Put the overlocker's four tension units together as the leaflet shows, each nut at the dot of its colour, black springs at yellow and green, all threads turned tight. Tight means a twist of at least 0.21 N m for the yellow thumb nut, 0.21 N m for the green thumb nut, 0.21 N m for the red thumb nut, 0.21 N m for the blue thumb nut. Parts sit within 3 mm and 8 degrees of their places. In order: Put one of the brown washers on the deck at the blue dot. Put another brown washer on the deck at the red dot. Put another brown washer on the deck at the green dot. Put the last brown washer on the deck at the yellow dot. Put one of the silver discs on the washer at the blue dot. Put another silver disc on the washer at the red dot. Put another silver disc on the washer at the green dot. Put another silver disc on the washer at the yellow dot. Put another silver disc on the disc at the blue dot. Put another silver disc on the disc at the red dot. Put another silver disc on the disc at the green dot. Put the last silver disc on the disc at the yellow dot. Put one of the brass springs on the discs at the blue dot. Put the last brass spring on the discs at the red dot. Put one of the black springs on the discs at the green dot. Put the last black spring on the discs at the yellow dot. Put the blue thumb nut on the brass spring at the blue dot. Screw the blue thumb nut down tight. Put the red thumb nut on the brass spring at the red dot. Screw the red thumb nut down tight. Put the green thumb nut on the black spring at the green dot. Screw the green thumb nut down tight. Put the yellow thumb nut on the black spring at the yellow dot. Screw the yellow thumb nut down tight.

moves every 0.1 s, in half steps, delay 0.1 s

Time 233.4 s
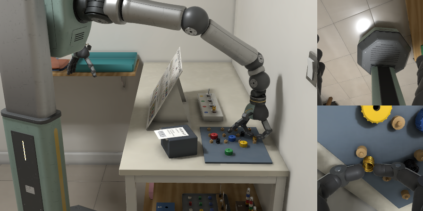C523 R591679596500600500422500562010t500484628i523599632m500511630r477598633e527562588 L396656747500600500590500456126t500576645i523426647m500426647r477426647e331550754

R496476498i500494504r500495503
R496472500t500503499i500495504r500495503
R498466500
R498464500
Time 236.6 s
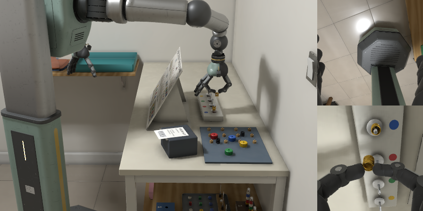C523 R561657668500600500400500500009t500484629i523592638m500511630r477591637e531558603 L396656747500600500590500456126t500576645i523426647m500426647r477426647e331550754

R482518539
R494520510
R498512498
hold
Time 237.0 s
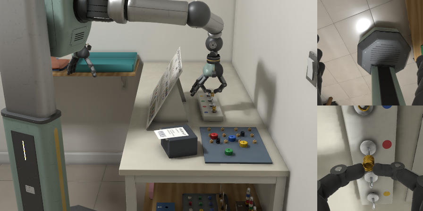C523 R558661675500600499400500500009t500484629i523592638m500511630r477591637e532560612 L396656747500600500590500456126t500576645i523426647m500426647r477426647e331550754

hold
hold
R498502498
R498504496
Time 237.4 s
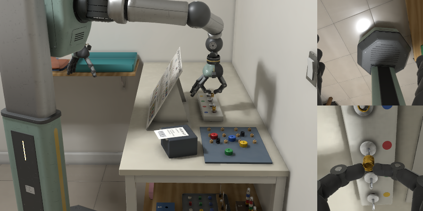C523 R558661675500600500400500500009t500484629i523592638m500511630r477591637e532561612 L396656747500600500590500456126t500576645i523426647m500426647r477426647e331550754

R498504496
R498504498
R498504500
R498502500
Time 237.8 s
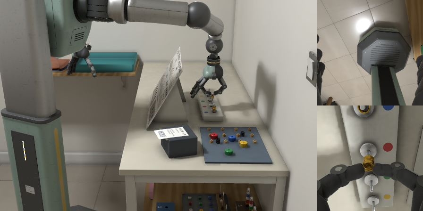C523 R558663674500600500400500500009t500484629i523592638m500511630r477591637e532561612 L396656747500600500590500456126t500576645i523426647m500426647r477426647e331550754

R498504498
R498506498
R496510498
R496514498
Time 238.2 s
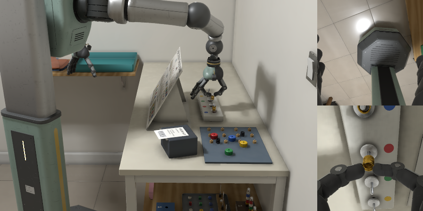C523 R558664675500600500400500500009t500484629i523592638m500511630r477591637e532562612 L396656747500600500590500456126t500576645i523426647m500426647r477426647e331550754

R498518500
R498516500
R496512500
R498508498t500502499m500498499
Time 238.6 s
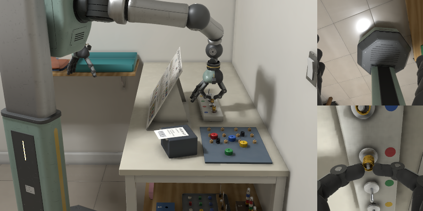C523 R558668675500600500400500500009t500484629i523592638m500511630r477591637e531563613 L396656747500600500590500456126t500576645i523426647m500426647r477426647e331550754

R498504498t500501500m500499500
Rt500499500m500501500
hold
Rt500498500m500502500
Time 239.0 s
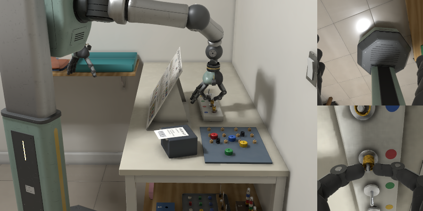C523 R558669674500600500400500500010t500484629i523592638m500511631r477591637e531564614 L396656747500600500590500456126t500576645i523426647m500426647r477426647e331550754

Rt500496500i500504497m500505500r500505497
Rt500494500i500507494m500508500r500507495
Rt500496500i500509493r500508494
Ri500507494r500507495
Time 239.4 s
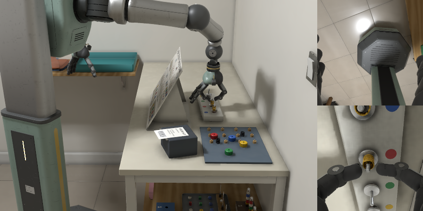C523 R558669675500600500400500500019t500480629i523596635m500517631r477596634e531564614 L396656747500600500590500456126t500576645i523426647m500426647r477426647e331550754

Ri500505496r500505496
hold
Rr500501499
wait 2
R496506498
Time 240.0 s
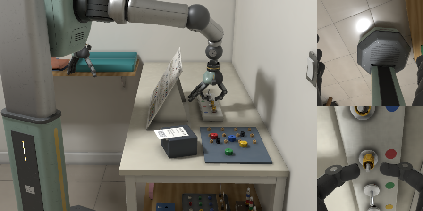C523 R558669674500600500400500500024t500478629i523602629m500520631r477602629e531564614 L396656747500600500590500456126t500576645i523426647m500426647r477426647e331550754

R496512496
R496508496
hold
hold
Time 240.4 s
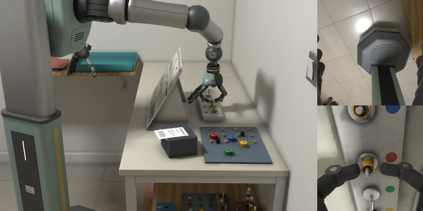C523 R558671674500600500400500500024t500478629i523602629m500520631r477602629e531564614 L396656747500600500590500456126t500576645i523426647m500426647r477426647e331550754

R498498498t500502500m500498500
Rt500506500m500495500
hold
Rm500495500
Rt500503500m500495500
Rt500503500m500495500
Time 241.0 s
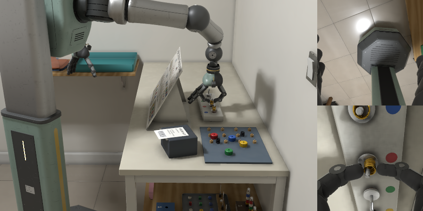C523 R558671674500600500400500500014t500483629i523602629m500515631r477602629e531564614 L396656747500600500590500456126t500576645i523426647m500426647r477426647e331550754

Rt500500499m500498499
Rt500500498i500497503m500498498r500496504
R498498500i500495504r500494505
R498498502t500503498i500495504m500496498r500494505
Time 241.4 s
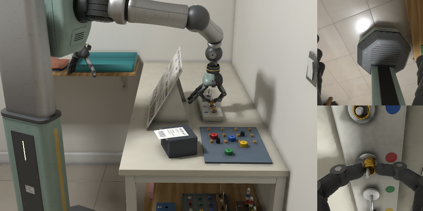C523 R558671674500600500400500500013t500483629i523602630m500513631r477602630e531564614 L396656747500600500590500456126t500576645i523426647m500426647r477426647e331550754

R498498502t500503499i500496503
Ri500495504r500496503
R498496500i500495504r500496503
hold
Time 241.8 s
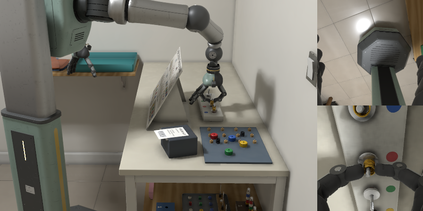C523 R558672674500600500400500500012t500483629i523596634m500513630r477596635e531565614 L396656747500600500590500456126t500576645i523426647m500426647r477426647e331550754

Rt500502499i500498501m500497499
Rt500501500i500501499m500499500r500501499
Rt500499500i500503498m500501500
hold
